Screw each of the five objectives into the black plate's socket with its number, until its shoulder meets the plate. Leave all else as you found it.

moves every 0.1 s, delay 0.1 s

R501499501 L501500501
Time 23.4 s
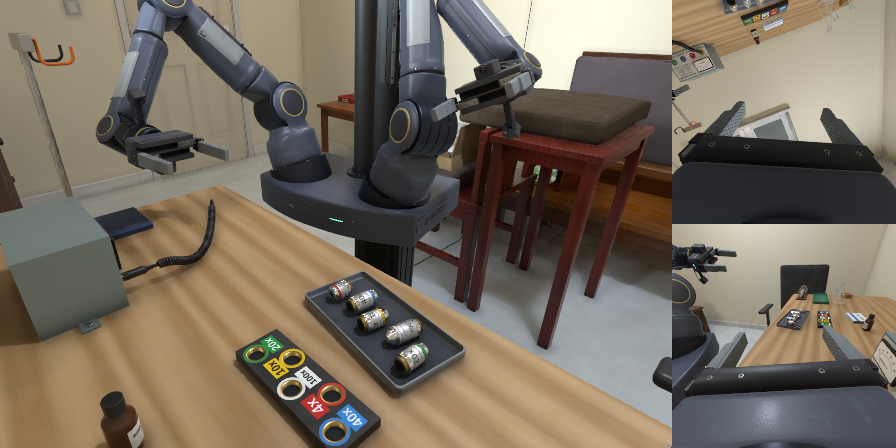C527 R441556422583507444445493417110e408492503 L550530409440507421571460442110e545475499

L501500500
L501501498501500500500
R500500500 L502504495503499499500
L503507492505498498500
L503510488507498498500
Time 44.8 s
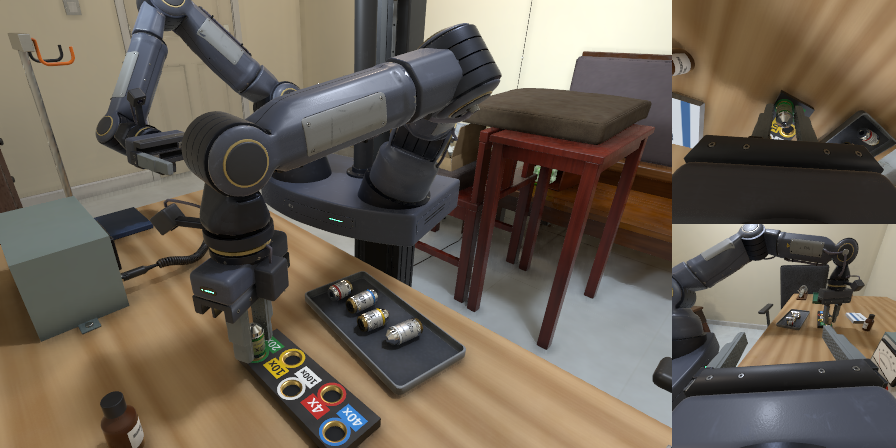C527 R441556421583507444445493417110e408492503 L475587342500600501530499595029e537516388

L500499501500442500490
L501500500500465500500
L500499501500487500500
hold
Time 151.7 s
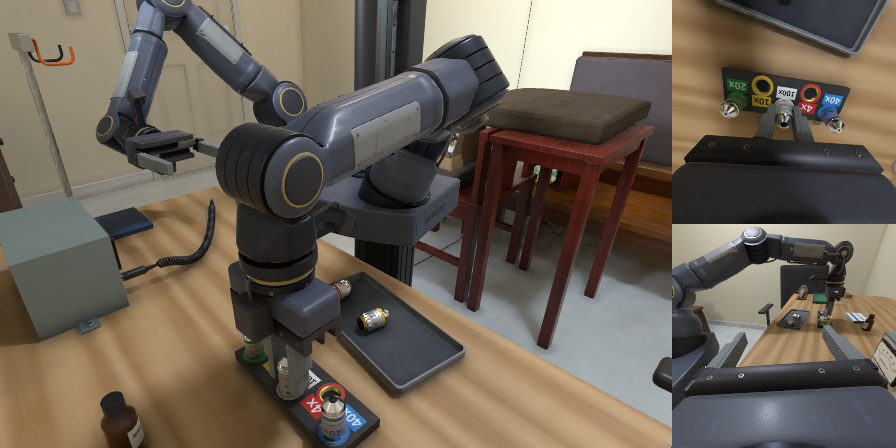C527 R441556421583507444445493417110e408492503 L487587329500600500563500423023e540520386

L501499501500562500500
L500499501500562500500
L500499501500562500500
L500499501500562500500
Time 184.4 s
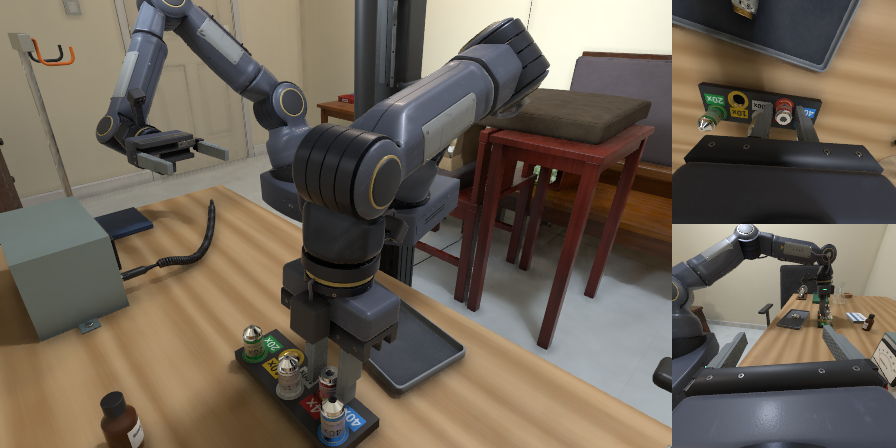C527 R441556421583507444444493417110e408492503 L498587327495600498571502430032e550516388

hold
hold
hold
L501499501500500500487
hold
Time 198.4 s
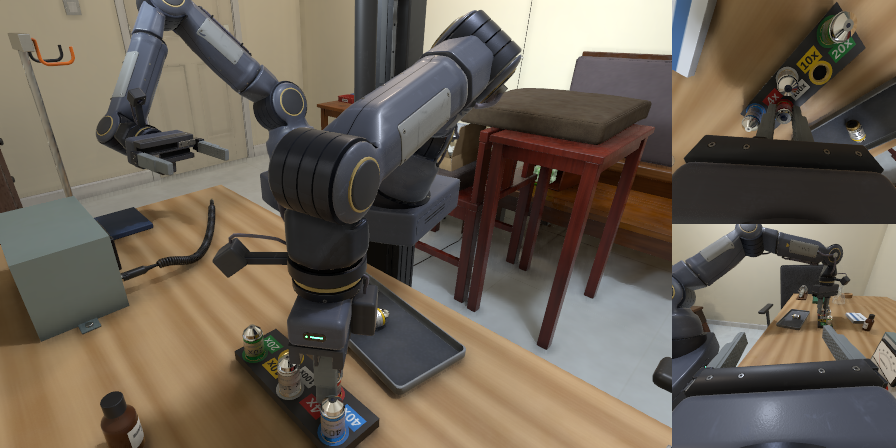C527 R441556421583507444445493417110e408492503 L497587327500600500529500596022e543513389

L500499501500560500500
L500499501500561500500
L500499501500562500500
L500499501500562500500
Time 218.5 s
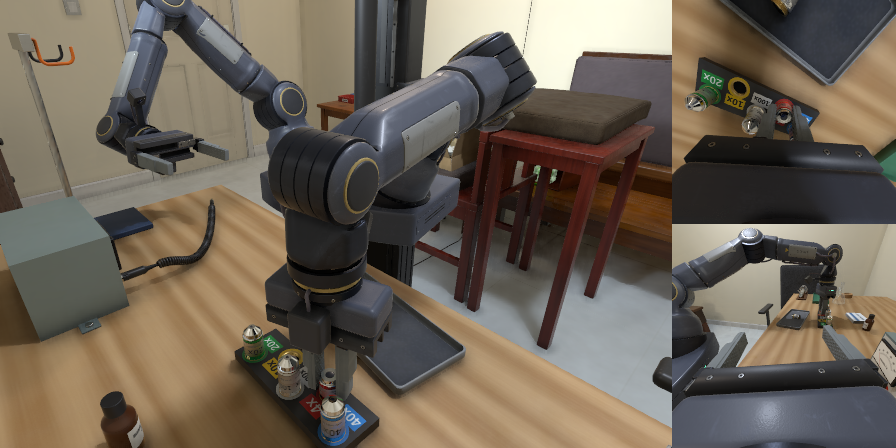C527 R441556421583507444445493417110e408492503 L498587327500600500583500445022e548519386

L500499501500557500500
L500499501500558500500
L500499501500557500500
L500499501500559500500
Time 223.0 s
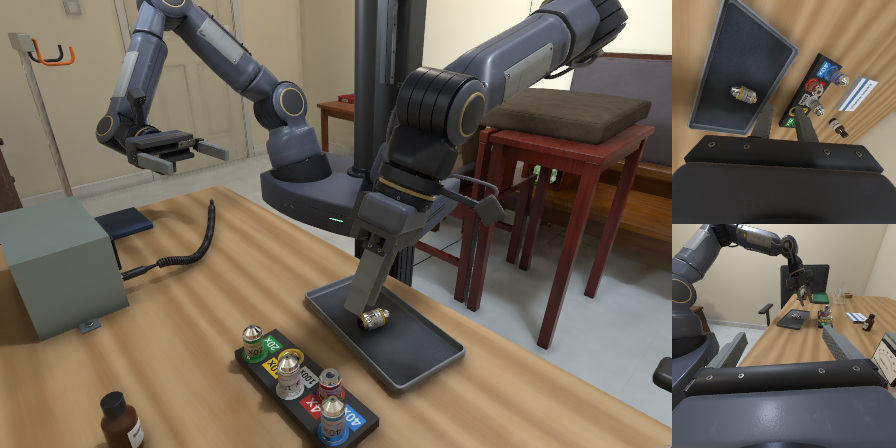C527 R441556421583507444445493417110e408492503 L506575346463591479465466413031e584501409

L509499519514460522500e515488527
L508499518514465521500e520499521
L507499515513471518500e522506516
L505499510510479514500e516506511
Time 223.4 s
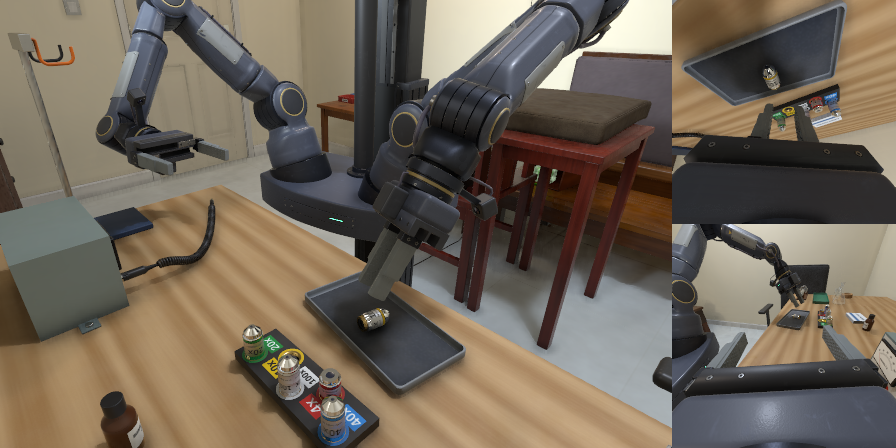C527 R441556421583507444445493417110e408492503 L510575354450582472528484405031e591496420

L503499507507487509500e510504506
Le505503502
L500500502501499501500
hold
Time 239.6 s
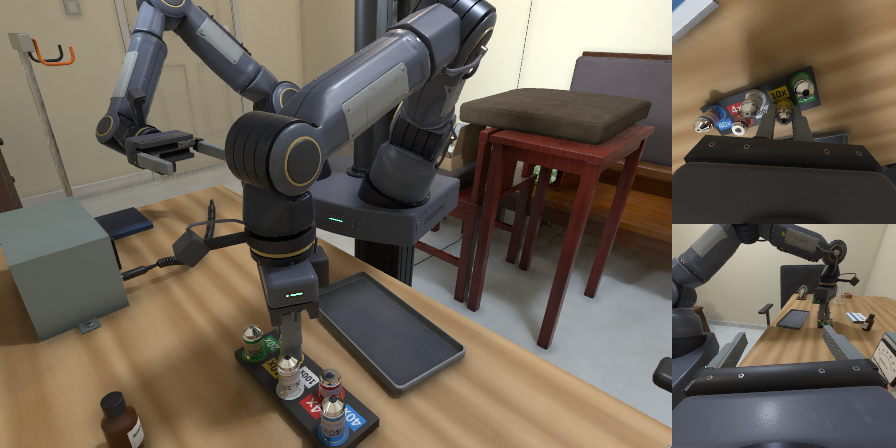C527 R441556421583507444445493417110e408492503 L486586340500600500480500598022e536504395

L501499501500562500500
L501499500500560500500
L501499500500560500500
L501499500500561500500
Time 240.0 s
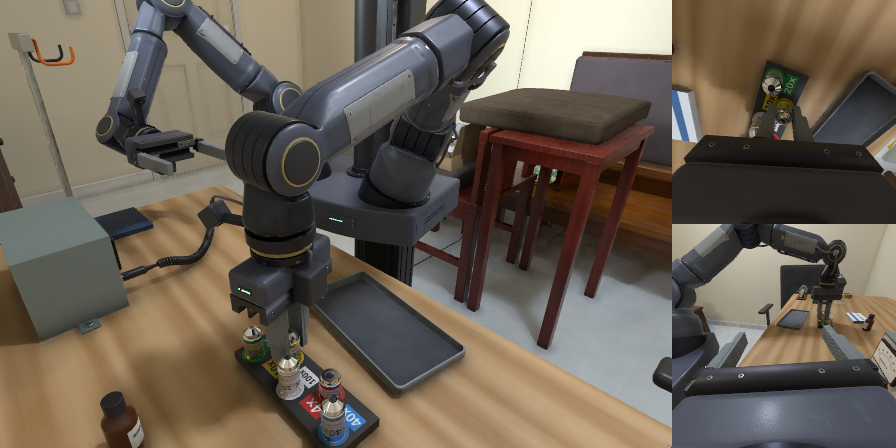C527 R441556421583507444445493417110e408492503 L486586340500600500563500578022e540507393

L501499500500562500500
L501499500499561500500
L501499500499562500500
L501499500500561500500
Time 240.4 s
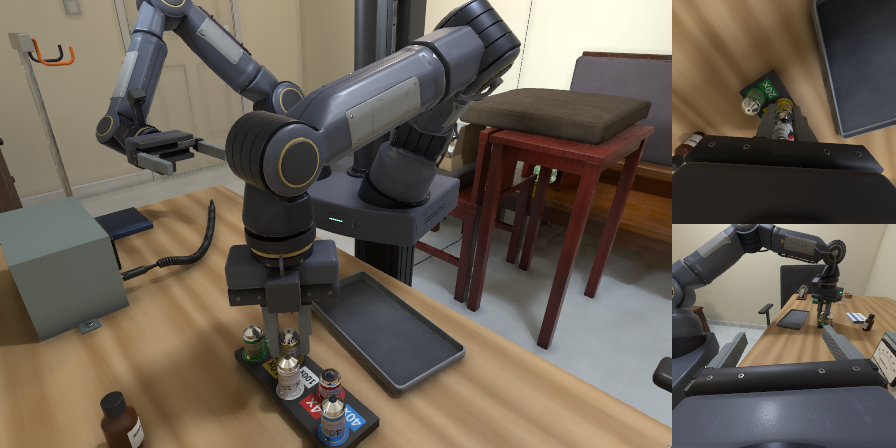C527 R441556421583507444445493417110e408492503 L486586340500600500600500499022e543510391

L501499500500562500500
L501499500500562500500
L501499500500562500500
L501499500500561500500
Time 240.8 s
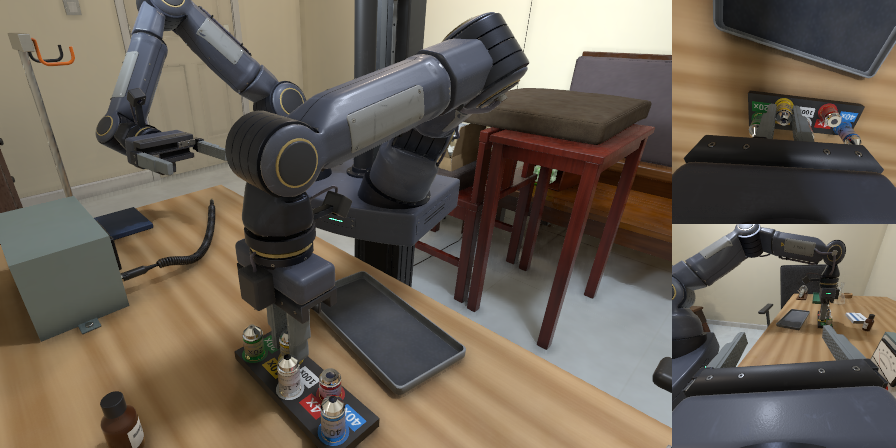C527 R441556421583507444445493417110e408492503 L486586340500600500560500420022e546513389

L501499501500560500500
L501499501500561500500
L500499501500562500500
L501499501500562500500
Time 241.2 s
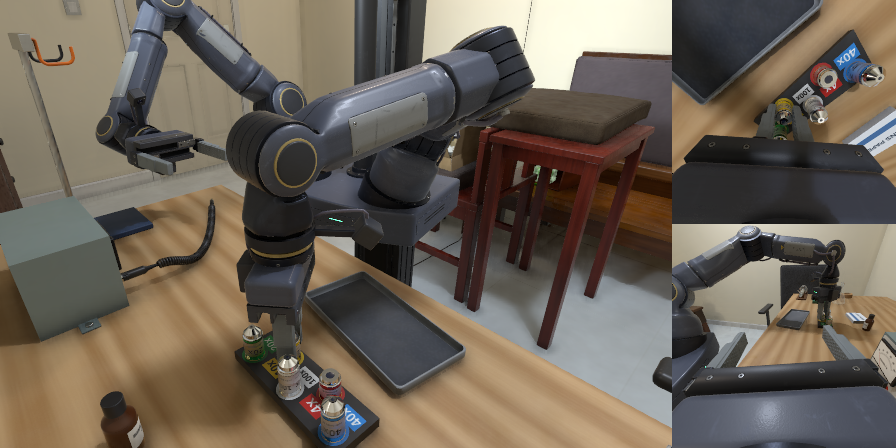C527 R441556421583507444445493417110e408492503 L486586340500600500476500403022e548517387

L501499501500560500500
L501499501500561500500
L501499501500562500500
L501499501500562500500
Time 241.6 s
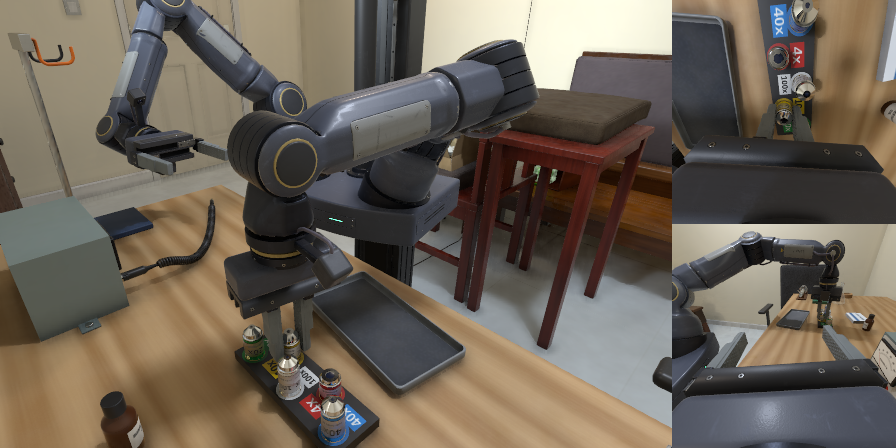C527 R441556421583507444445493417110e408492503 L486587340500600500409500459022e549520386

L500499501500560500500
L500499501500562500500
L501499501500557500510
L501499501500536500507
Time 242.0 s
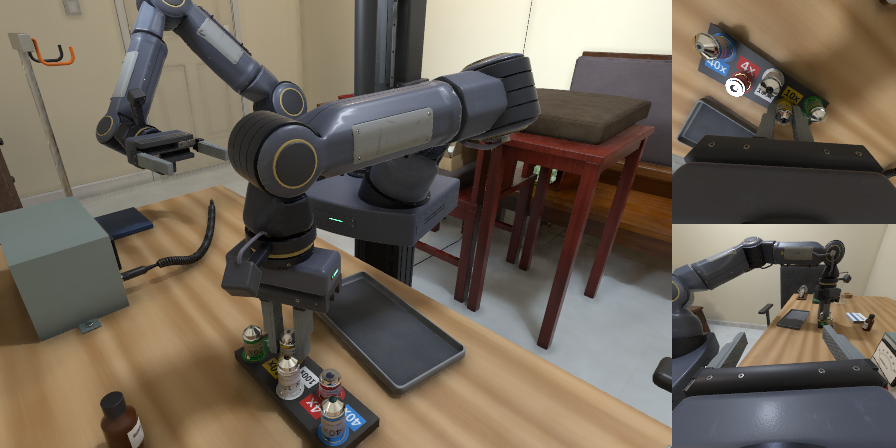C527 R441556421583507444445493417110e408492503 L486587340500600500410500544022e550524385

hold
L501499501500502500500
hold
hold
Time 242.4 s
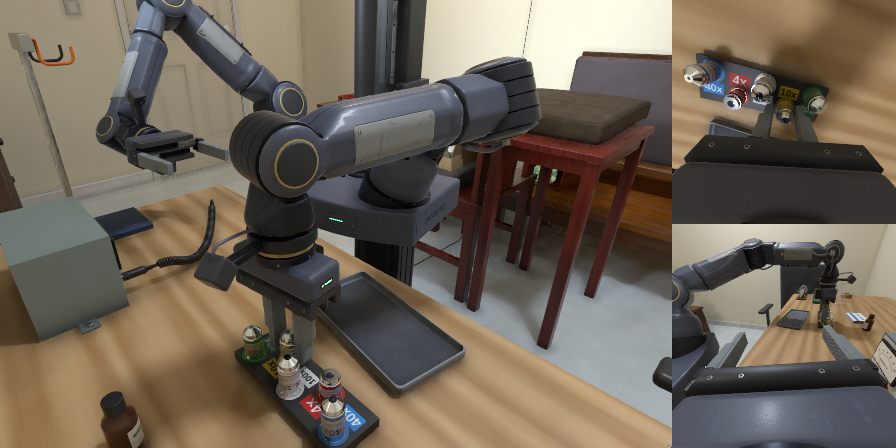C527 R441556421583507444445493417110e408492503 L486586340500600500422500563029e551525384

hold
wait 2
L500499501500475500500
L500499501500450500500
L500499500500439500500
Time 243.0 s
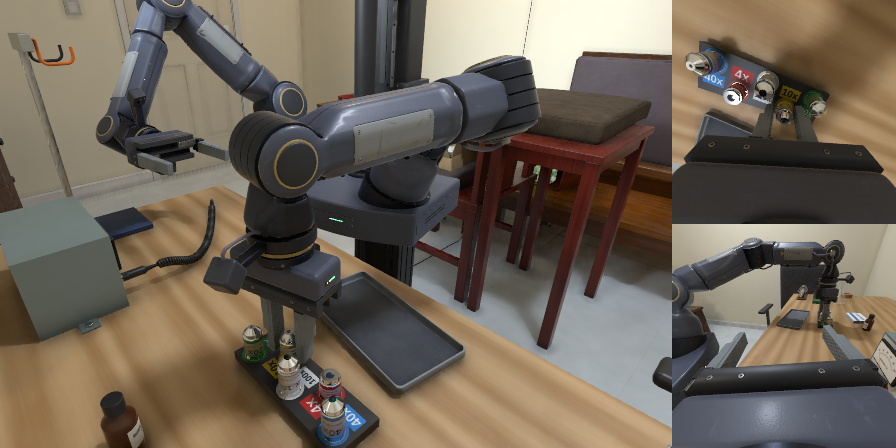C527 R441556421583507444445493417110e408492503 L486586340500600500405500532029e550523385

L500499501500439500500
L500499501500438500500
L500499501500439500500
L501499501500440500500
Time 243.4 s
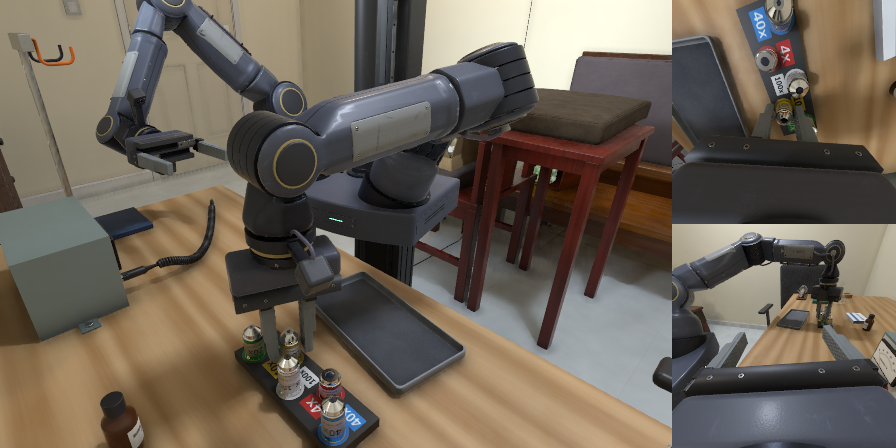C527 R441556421583507444445493417110e408492503 L486587340500600500416500446029e549520386

L501499501500439500500
L500499501500439500500
L500499501499438500500
L500499501499440500500
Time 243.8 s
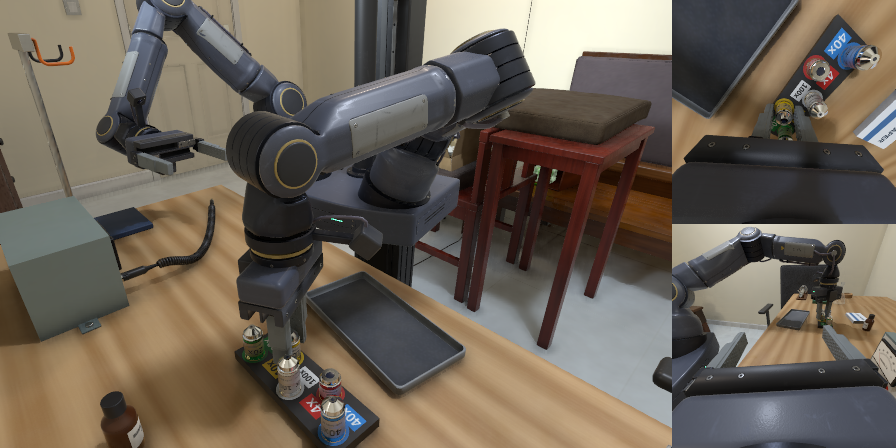C527 R441556421583507444445493417110e408492503 L486587340501600500478501402029e548518387

L501499501500439500500
L500498500500438501500
L500499500500439500500
L501499501500439500500
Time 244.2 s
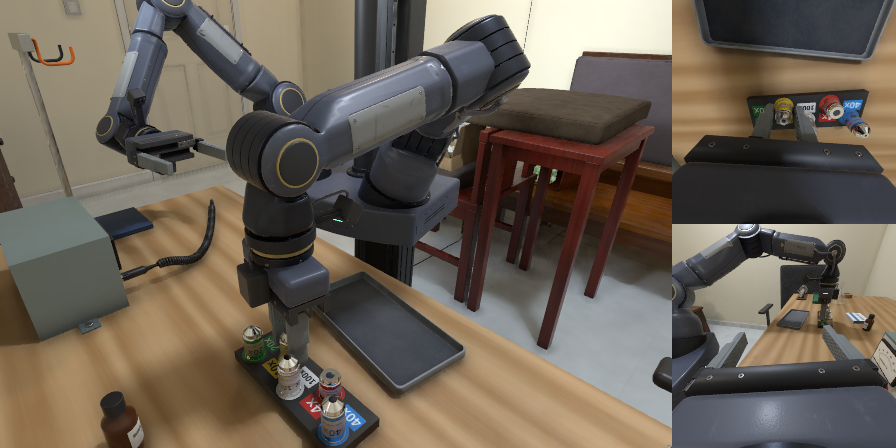C527 R441556421583507444445493417110e408492503 L486586340500600500563500422029e546514389

L500499501500439500500
L500499501500439500500
L500499501500438500500
L501499501500439500500
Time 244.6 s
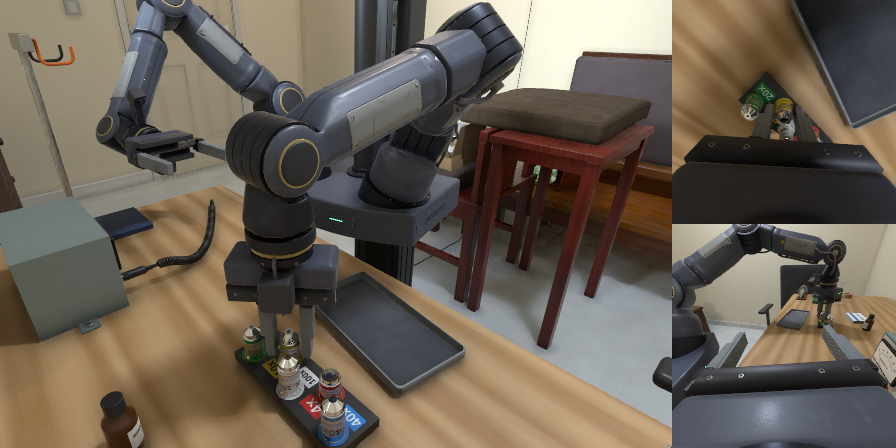C527 R441556421583507444445493417110e408492503 L486587340500600501600500500029e544511390

L501499501500438500500
L500499501500439500500
L500499501500440500500
L500499501500439500500
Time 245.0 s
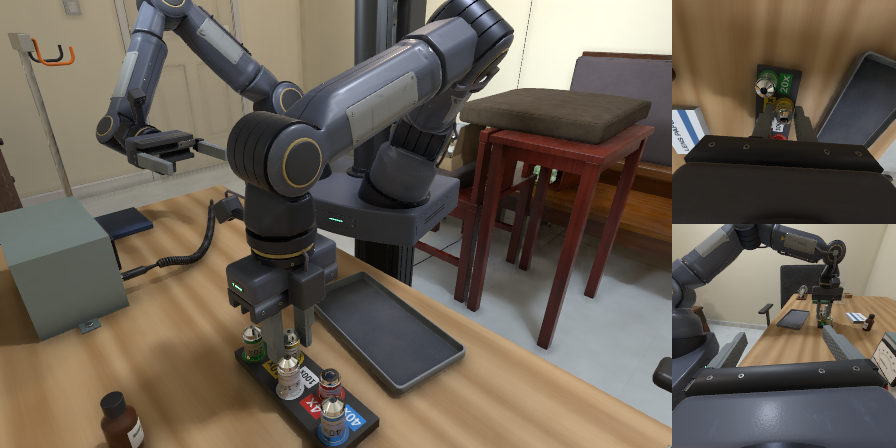C527 R441556421583507444445493417110e408492503 L486587340500600500562500579029e541508392

L501499501500439500500
L500498501500439500500
L500498500500444500490
L500499500500464500500
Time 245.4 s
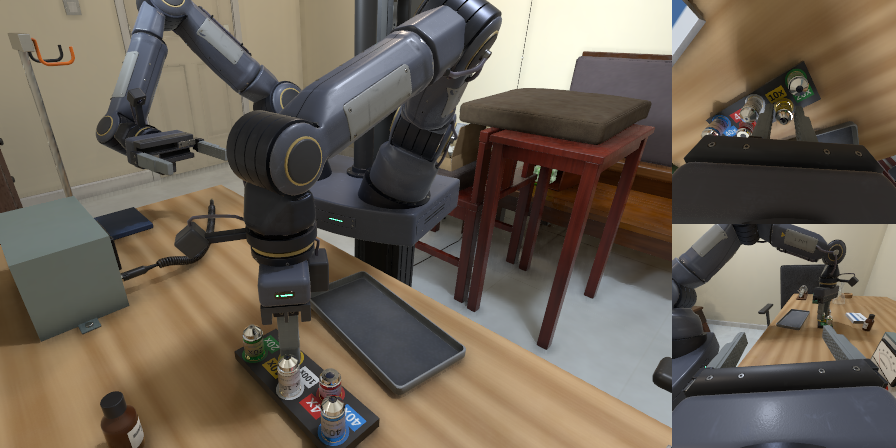C527 R441556421583507444445493417110e408492503 L486586340500600500478500597029e538504395

L501500501500486500500
hold
hold
hold
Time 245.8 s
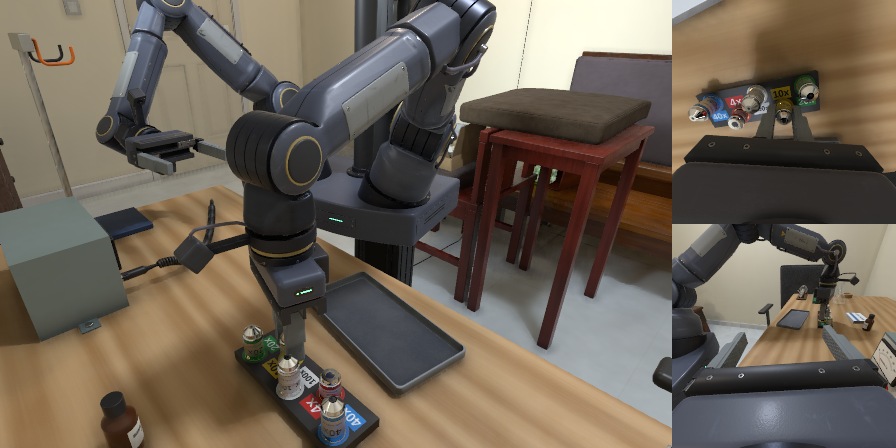C527 R441556421583507444445493417110e408492503 L486586340500600500457500590022e536503396

L501499500500505500500
L501499500500525500496
L501499500500548500500
L501499501500559500500
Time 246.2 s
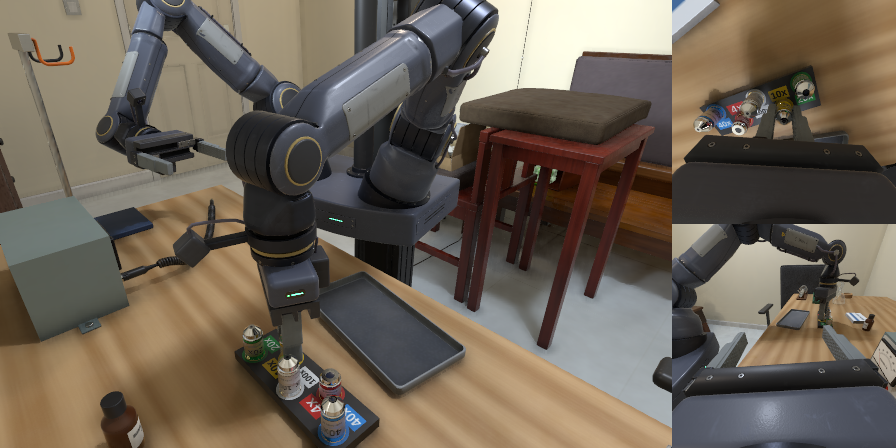C527 R441556422583507444445493417110e408492503 L486586340500600500480500598022e537504395

L501499501500562500500
L501499501500561500500
L501499500500561500500
L501499500499561500500
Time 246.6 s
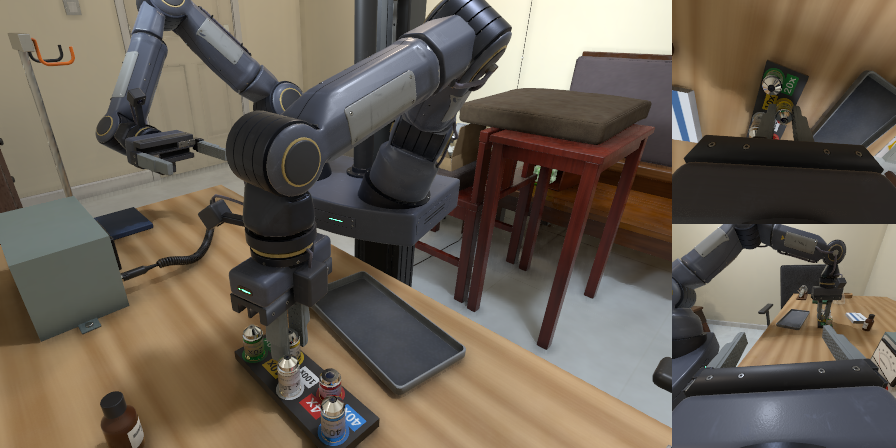C527 R441556421583507444445493417110e408492503 L486586340500600501563500577022e541507393

L501499500499562500500
L501499500500562500500
L501499501500560500500
L501499501500561500500
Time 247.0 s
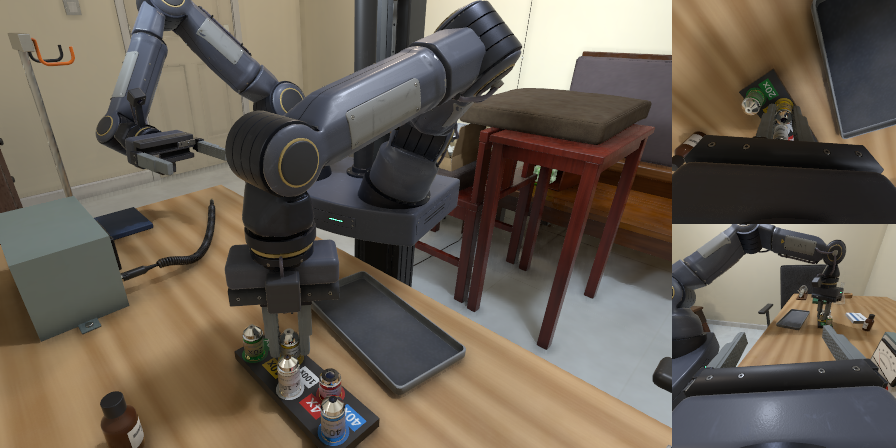C527 R441556421583507444445493417110e408492503 L486586340500600501600500498022e543510391

L501499501500561500500
L501499501500560500500
L501499501500562500500
L501499501500562500500
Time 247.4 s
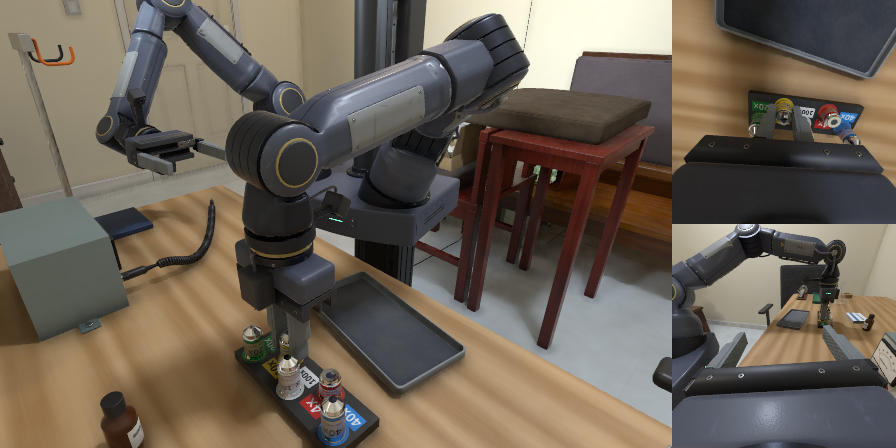C527 R441556421583507444445493417110e408492503 L486586340500600500553500415022e546515388

L501499501500562500500
L501499501500562500500
L501499501500561500500
L501499501500562500500
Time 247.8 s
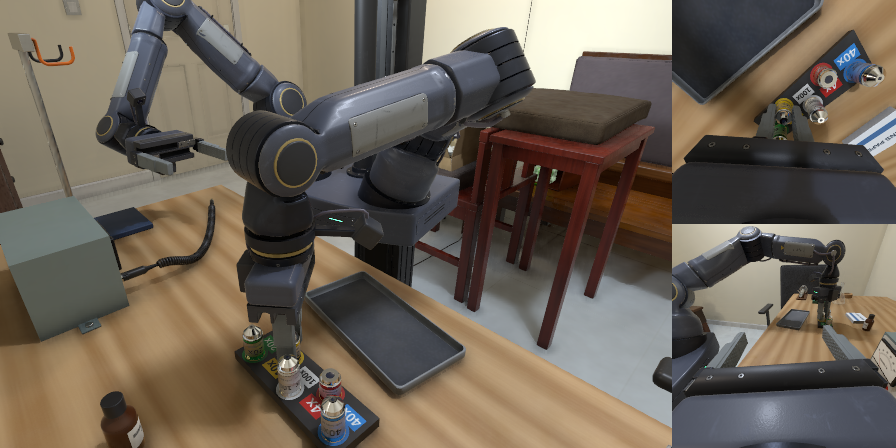C527 R441556421583507444445493417110e408492503 L486586340500600500476500403022e548517387

L501499500500561500500
L501499501500561500500
L501499501500562500500
L501499501500560500500
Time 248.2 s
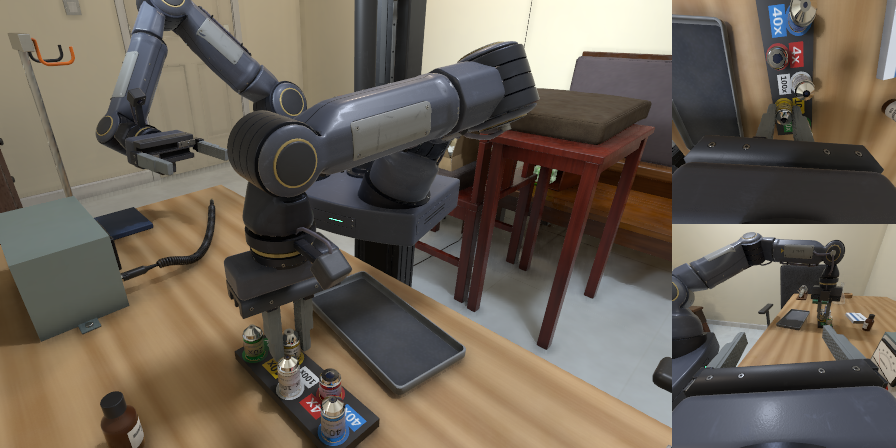C527 R441556421583507444445493417110e408492503 L486586340500600500409500458022e550521386

L500499501500562500500
L500499501500561500500
L501499501500557500510
L501499501500536500507
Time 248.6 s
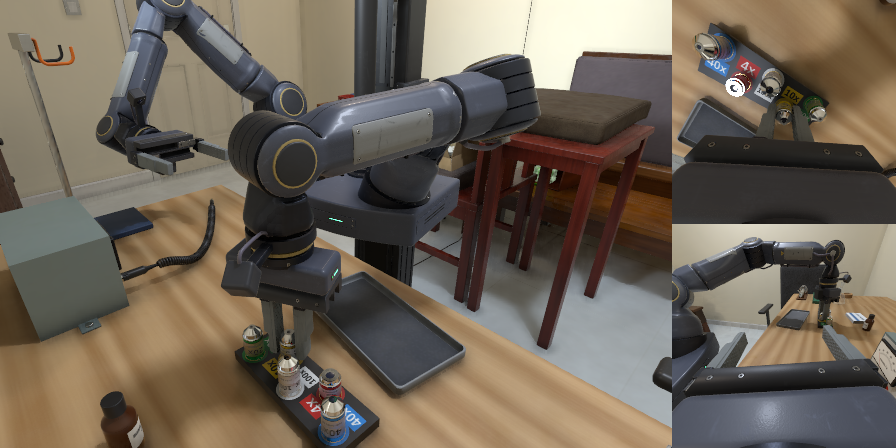C527 R441556421583507444445493417110e408492503 L486586340500600500410500544022e551524385

hold
hold
L499499501
hold
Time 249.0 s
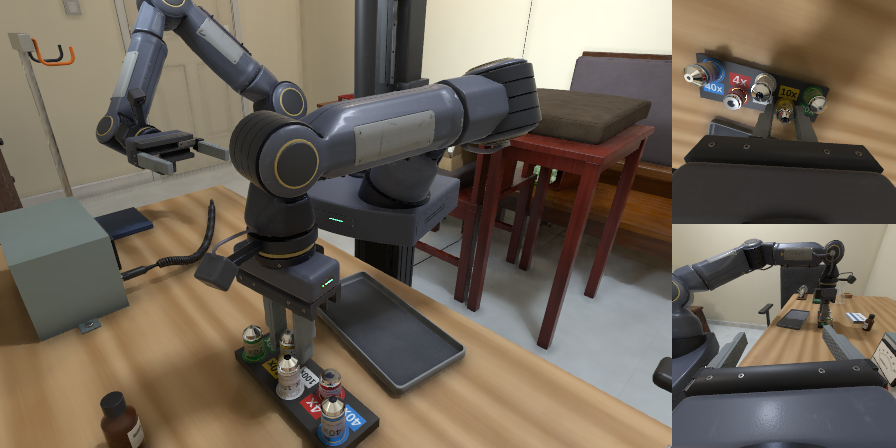C527 R441556421583507444445493417110e408492503 L486586340500600500422500562029e551525384

hold
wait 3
L500499501500476500500
L500499501500451500500
L501499500500439500500
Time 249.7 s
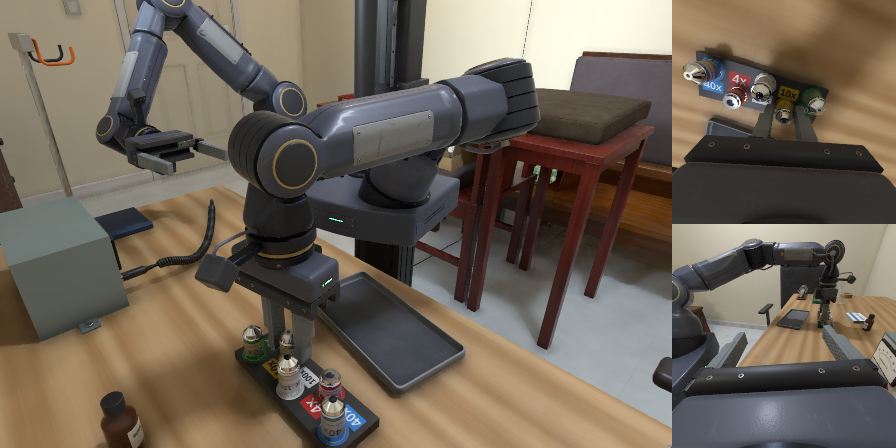C527 R441556421583507444445493417110e408492503 L486587340500600500415500553029e551525384

L501499501500438500500
L501499501500438500500
L500499501500438500500
L500499501500440500500
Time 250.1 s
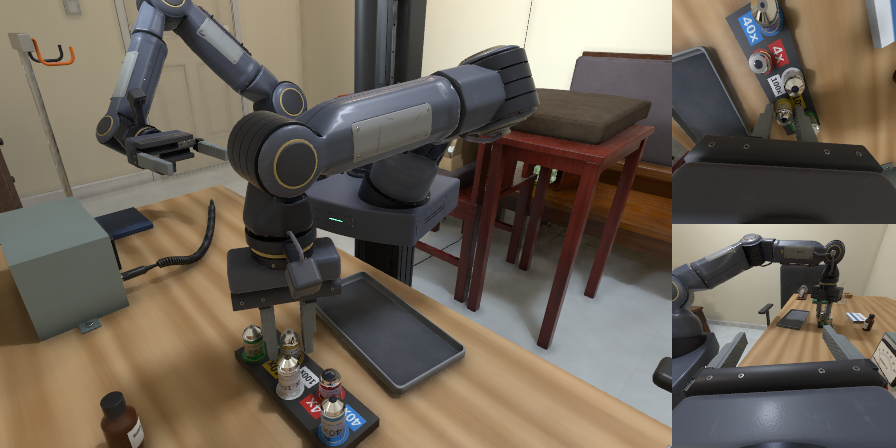C527 R441556421583507444445493417110e408492503 L486586340500600500406500466029e550521386

L500499501500440500500
L501499501500439500500
L501499500499438500500
L500499501499438500500
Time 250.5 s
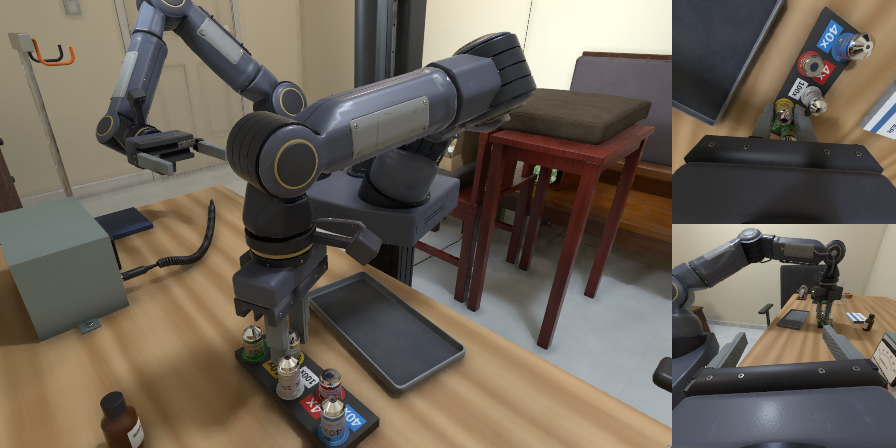C527 R441556421583507444445493417110e408492503 L486587340500600501467501406029e548518387

L500499501500438500500
L500499501500439500500
L500499501500438500500
L500499501500439500500
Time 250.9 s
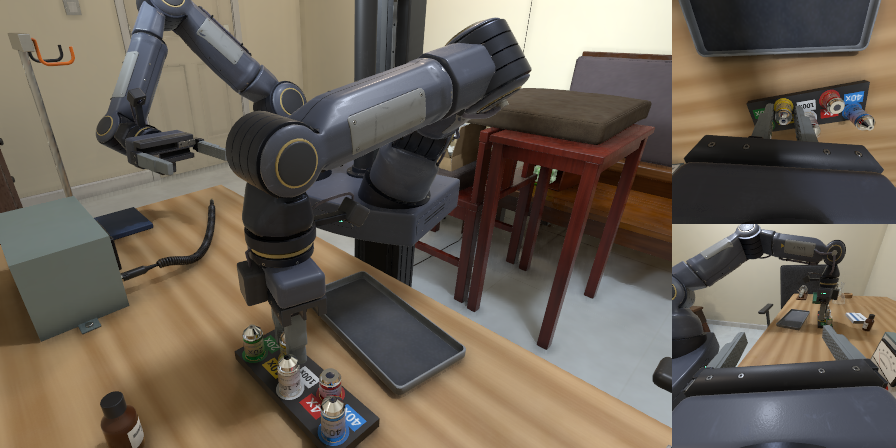C527 R441556421583507444445493417110e408492503 L486587340501600500554500416029e546514388

L500498501500440500500
L500498501499438500500
L501499501499439500500
L501499501500439500500
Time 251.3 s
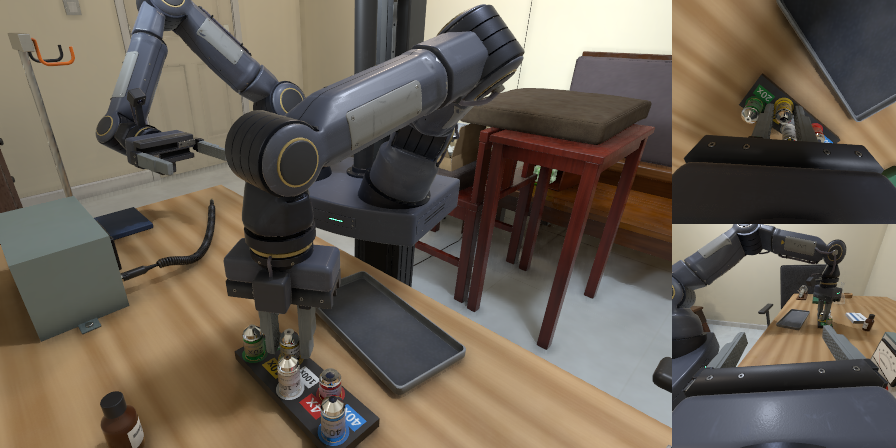C527 R441556421583507444445493417110e408492503 L486586340500600500599500490029e544511390

L500499500500439501500
L500499500500439500500
L501499501500439500500
L500499501500439500500
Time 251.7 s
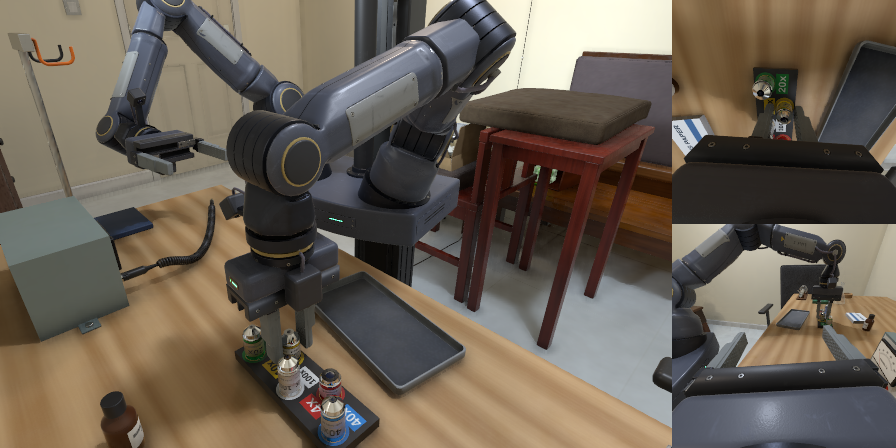C527 R441556421583507444445493417110e408492503 L486586340500600500571500571029e541508392

L500499501500438500500
L500499501500438500500
L501499501500442500490
L501499501500464500500
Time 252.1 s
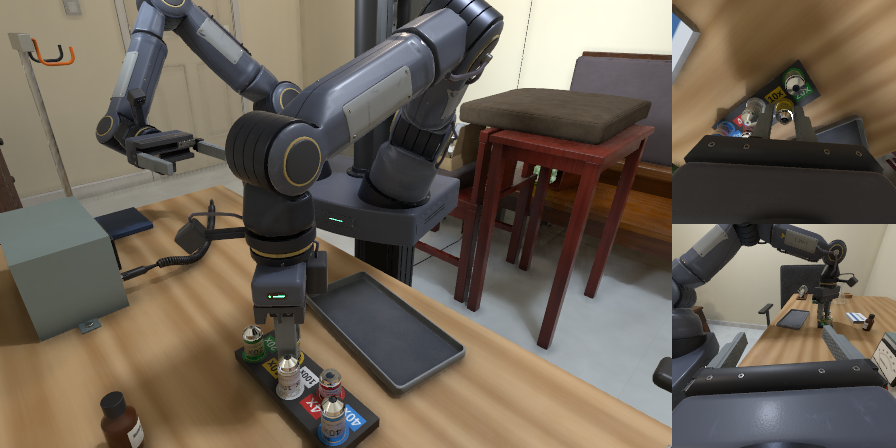C527 R441556421583507444445493417110e408492503 L486586340500600500488500599029e538505394

L500499501500487500500
hold
hold
hold
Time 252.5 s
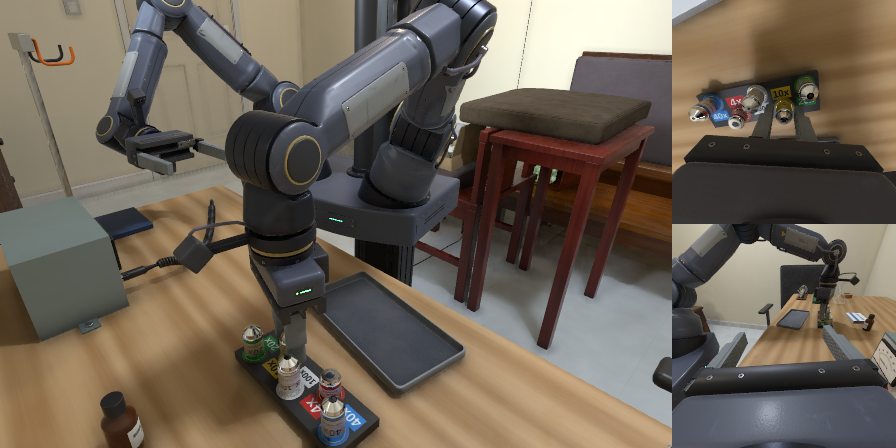C527 R441556421583507444445493417110e408492503 L486586340500600500457500590029e537504395

hold
hold
L501499500500504500500
L501499500500525500496
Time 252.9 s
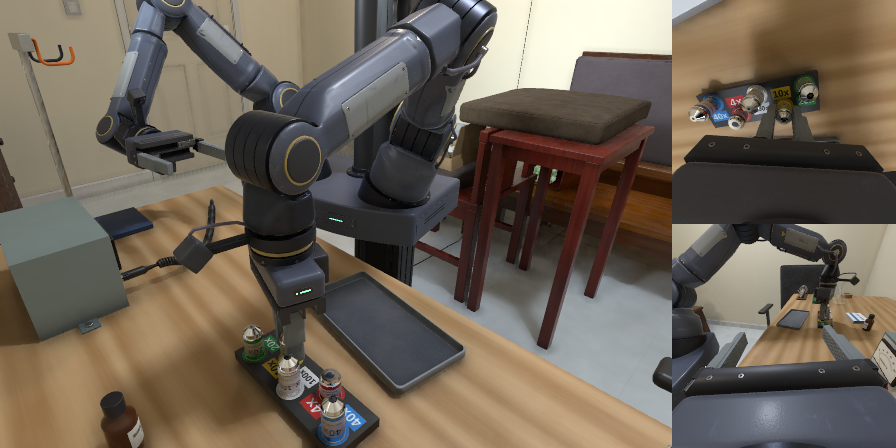C527 R441556421583507444445493417110e408492503 L486586340500600500457500590022e537504395

L501499500500548500500
L501499500500559500500
L501499500500560500500
L501499500500561500500
